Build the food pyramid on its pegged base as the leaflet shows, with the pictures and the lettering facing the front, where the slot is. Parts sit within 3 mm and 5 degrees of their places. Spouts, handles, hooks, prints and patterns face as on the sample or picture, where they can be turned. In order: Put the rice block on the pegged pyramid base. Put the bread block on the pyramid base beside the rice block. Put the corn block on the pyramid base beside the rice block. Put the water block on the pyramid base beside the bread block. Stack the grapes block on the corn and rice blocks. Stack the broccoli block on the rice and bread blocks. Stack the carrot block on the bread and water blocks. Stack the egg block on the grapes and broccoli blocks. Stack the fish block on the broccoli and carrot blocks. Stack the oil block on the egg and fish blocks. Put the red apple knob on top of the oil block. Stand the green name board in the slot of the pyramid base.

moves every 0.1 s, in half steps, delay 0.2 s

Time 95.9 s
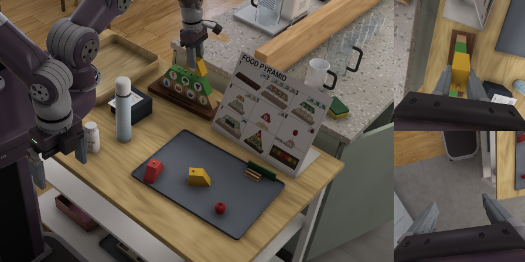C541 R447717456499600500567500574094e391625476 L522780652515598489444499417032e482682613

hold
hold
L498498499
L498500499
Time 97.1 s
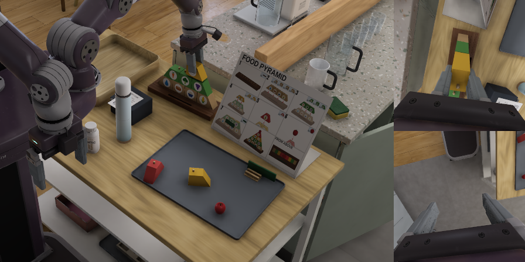C541 R447718456499600500567501574094e391625476 L523785652515598490444500417032e483685614

hold
hold
hold
L500498500
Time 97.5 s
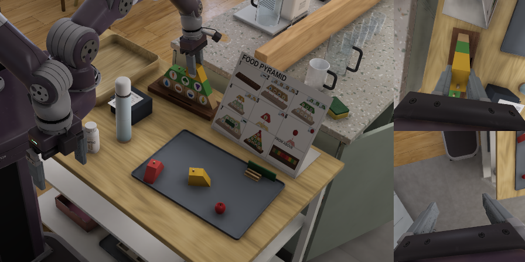C541 R447718456499600500567500574094e391625476 L523786653515598491444501417032e483686614

hold
L498498499
hold
hold
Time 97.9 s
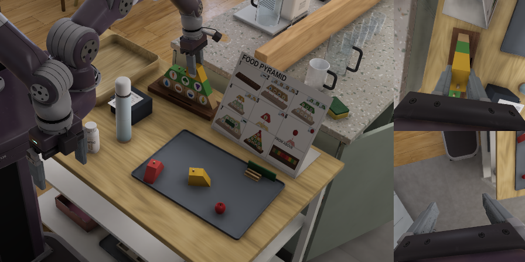C541 R447718456499600500567501574094e391625476 L523786653514598490444500417032e483687614

hold
hold
hold
L498498499500500500513
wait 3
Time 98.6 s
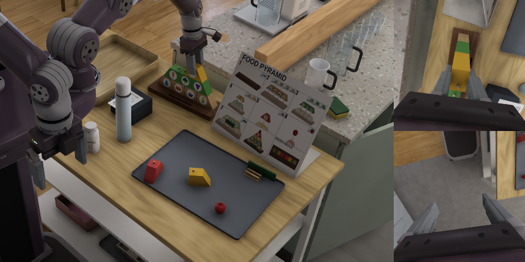C541 R447718456499600500567501574094e391625476 L523786653515598490444500417045e483686614

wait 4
L499498497
hold
hold
L499492497500500500506
L499472494500502500500
L500448488500506500500
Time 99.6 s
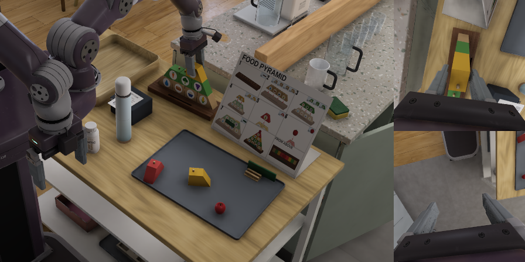C541 R447718456499600500567501574094e391625476 L523786652515598490444500417047e483686614

L504428467500524500500
L507420443499542502500
L509438425499554502500
L509466416497562501500
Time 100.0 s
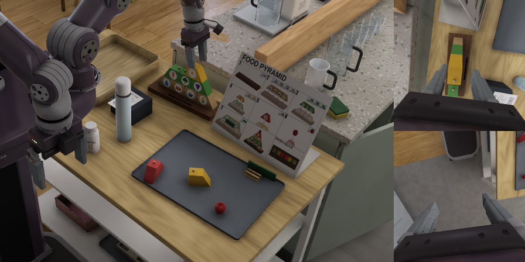C541 R447717456499600500567501574094e391625476 L524772646513599488431500428051e483673609

L508486411497564501500
L506498410497564501500
L506504410498566499500
L505508412500566500500
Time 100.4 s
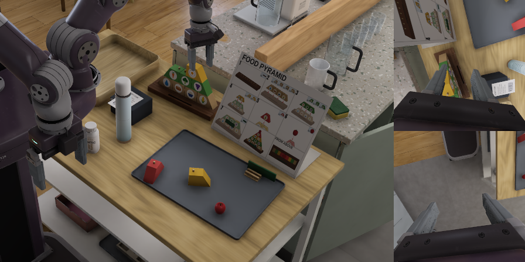C541 R447718456499600500567501574094e391625476 L526768628506598484406500467051e487665600

L502514409499564502500
L501518411497564501500
L499520415498564499500
L498522416498564499500
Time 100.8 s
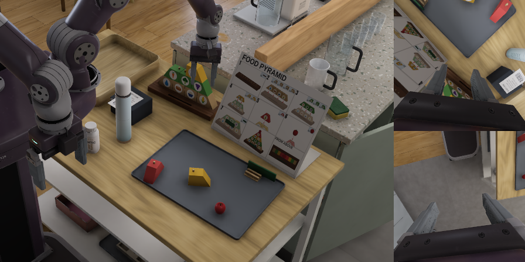C541 R447718456499600500567501574094e391625476 L527771608497598483401500515051e492663591

L497524418498564499500
L497526418500562500500
L496528420500562500500
L495528421498562499500
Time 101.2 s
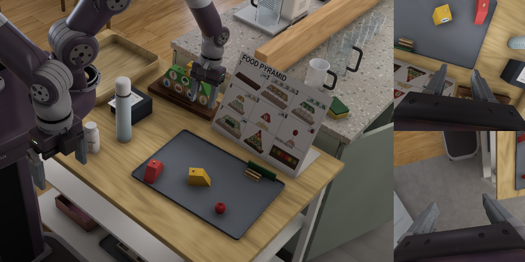C541 R447718456499600500567501574094e391625476 L527777590489599486420500560051e498664580

L495530421497562501500
L494532423500562500500
L494536426498564499500
L495540424498562499500
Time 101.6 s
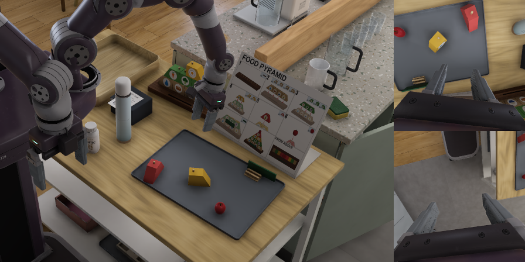C541 R447718456499600500567501574094e391625476 L526783575484598492451500587051e502666572

L495550421498556499500
L495560424498548499500
L494560445498530499500
L497550470
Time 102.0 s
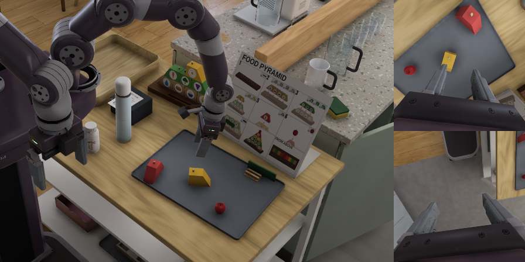C541 R447718456499600500567501574094e391625476 L526794558482598499495500600051e507673558

L498528487499502497500
hold
hold
hold
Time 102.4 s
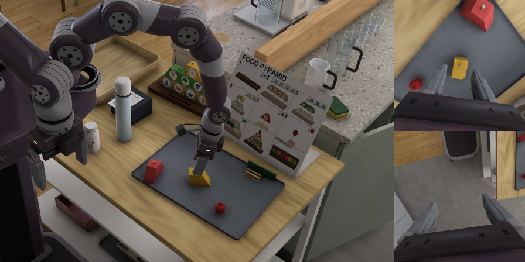C541 R448718456499600500567501574094e391625476 L526803552482598501504500600051e510682552

hold
hold
L499498502
hold
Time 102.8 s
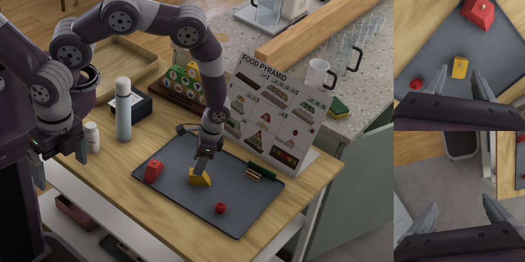C541 R448718456499600500567501574094e391625476 L526803552483598500504500600051e510682552

hold
hold
L499520502
L498542503502500501500
L496550502
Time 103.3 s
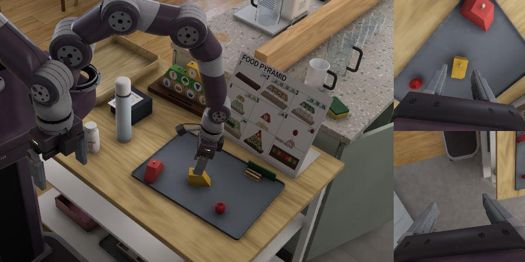C541 R448718456499600500567501574094e391625476 L526804552483599500504500600051e510684552

L498544499
L498524499
hold
hold
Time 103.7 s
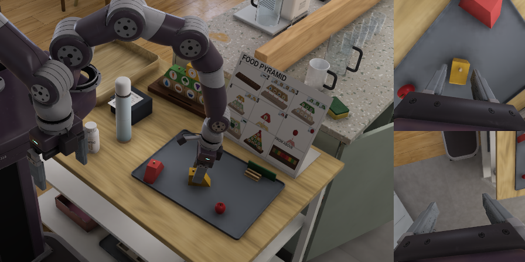C541 R448718456499600500567501574094e391625476 L526814553482598501504500600051e512693552

hold
hold
hold
L497498501500500500475
hold
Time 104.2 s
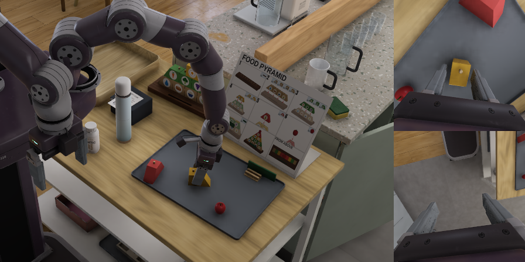C541 R448718456499600500567501574094e391625476 L526814553482598501504500600051e512693552

hold
L498498499
hold
hold
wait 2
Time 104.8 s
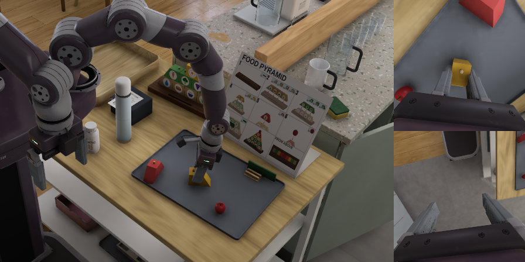C541 R448718456499600500567501574094e391625476 L526814553482598501504500600032e512693552

L497498501498500499494
hold
hold
hold
hold
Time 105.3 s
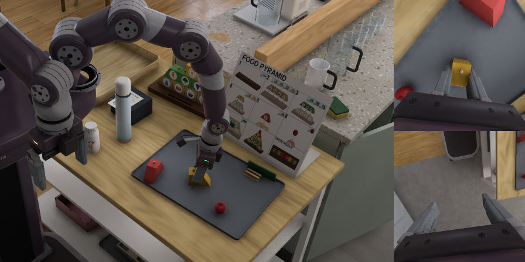C541 R448718456499600500567501574094e391625476 L526814553482598500504500600032e512693552

hold
L497498498
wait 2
L497498501
hold
L497486505
L496462510501498498500
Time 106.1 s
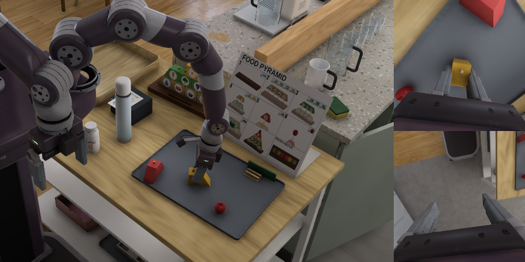C541 R448718456499600500567501574094e391625476 L526814553482598500504500600032e512693552

L490440527500490500500
L482428555500476500500
L479428576502462501500
L480438582502448501500
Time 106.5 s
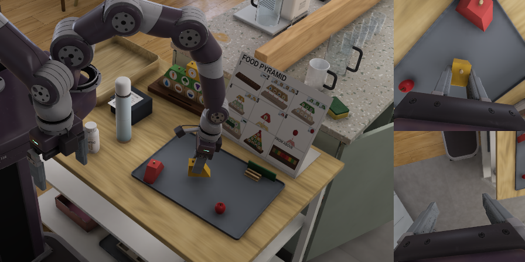C541 R448718456499600500567500574094e391625476 L524803559483599499495500600032e509682558

L481446580502440501500
L482450578500438500500
L484452579500438500500
L484454579502440501500
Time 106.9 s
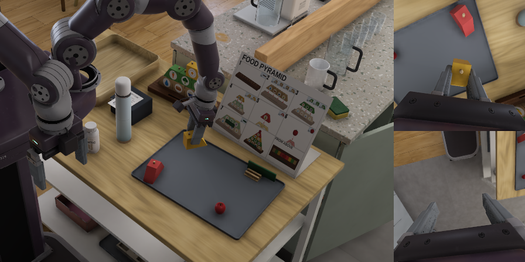C541 R448718456499600500567501574094e391625476 L520791577485599492455501589032e502671573

L485456580501440503500
L487456581500438500500
L486454583500438500500
L486456583502438501500
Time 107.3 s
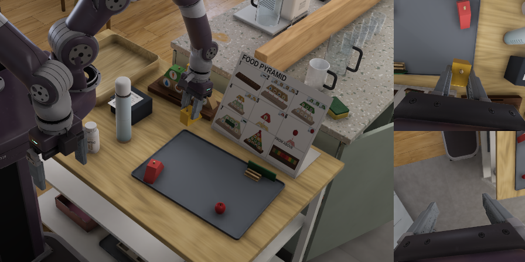C541 R447718456499600500567500574094e391625476 L517783592489598486424501564032e496666582

L489456583502438501500
L489458583500440500500
L489460585500440500500
L489462585502440501500
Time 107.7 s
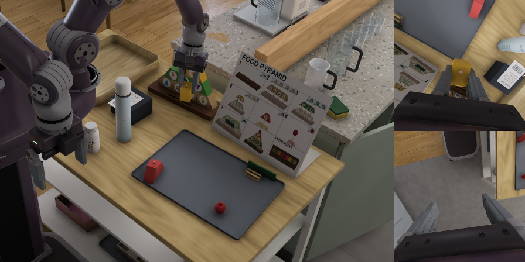C541 R447718456499600500567500574094e391625476 L515773610497598483403501523032e488661592

L489462585502440501500
L488466587500440500500
L488472587500440500500
L489476590502440501500
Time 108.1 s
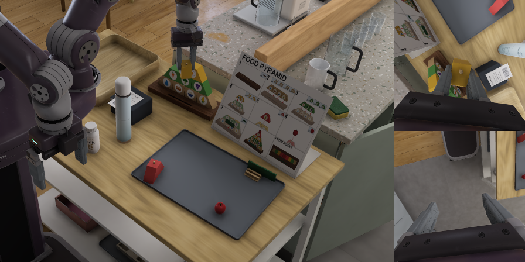C541 R447718456499600500567500574094e391625476 L512764632505598483404500471032e479660603

L490490592503440499500
L487510593503440499500
L490540581503446499500
L494574560503458499500
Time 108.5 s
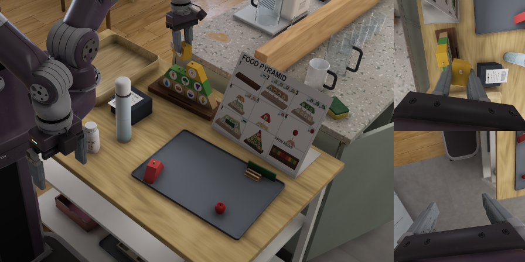C541 R447718456499600500567500574094e391625476 L510762650511598486423500436032e475663609

L497584536503472499500
L498570515
L499544502
L499520494
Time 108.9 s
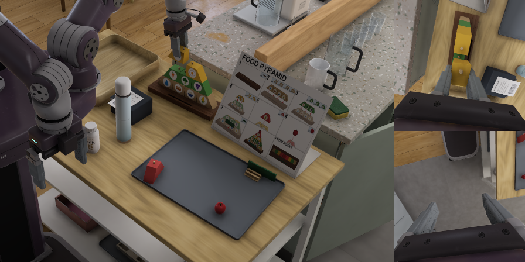C541 R447717456499600500567500574094e391625476 L509777662515598490444500417032e474678617

hold
L499498497500500500500
hold
hold
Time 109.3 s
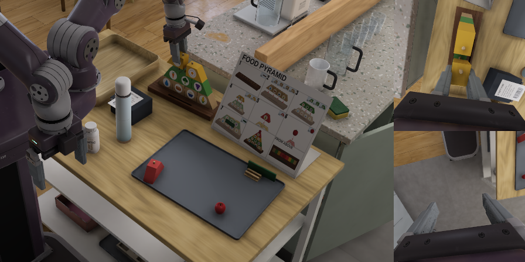C541 R447717456499600500567500574094e391625476 L508781662515598491444501417032e474682618

hold
hold
L500496496
hold
hold
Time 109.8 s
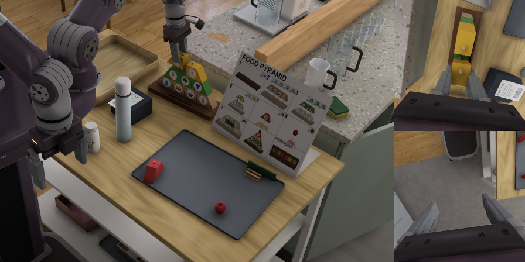C541 R447717456499600500567501574094e391625476 L509781662515598491444501417032e474683618

hold
L505500496
L511502493498500499500
L512504491498502499500
L510504492498502499500
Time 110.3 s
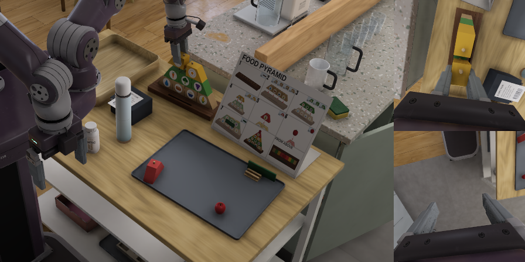C541 R447717456499600500567501574094e391625476 L509782661515598490444500417032e475683618

L505504496
L501506498
L499508497
L498510496
